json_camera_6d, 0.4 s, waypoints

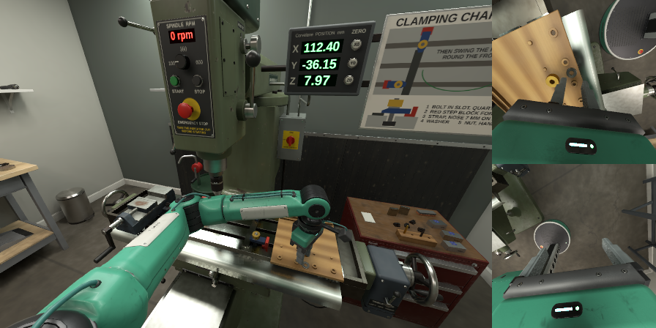R 538 168 41, 0 91 41, 85 21 -48, 110. L 182 290 570, 0 91 41, -73 28 -62, 31. Base. Head 32 24. Camera 551, 0 -91 -41
{"right": {"position": [0.538, 0.168, 0.041], "rotation": [0.530, -0.344, 0.775, 0.848, 0.215, -0.485], "gripper": 0.110}, "left": {"position": [0.182, 0.290, 0.570], "rotation": [0.684, 0.304, -0.663, -0.729, 0.280, -0.624], "gripper": 0.031}, "base": [0.000, 0.000, 0.000], "head": [0.559, 0.417]}

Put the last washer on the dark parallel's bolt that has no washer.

{"right": {"position": [0.537, 0.167, 0.042], "rotation": [0.530, -0.345, 0.775, 0.848, 0.214, -0.485], "gripper": 0.110}, "left": {"position": [0.193, 0.291, 0.569], "rotation": [0.683, 0.300, -0.666, -0.731, 0.283, -0.621], "gripper": 0.031}, "base": [0.000, 0.000, 0.000], "head": [0.559, 0.417]}
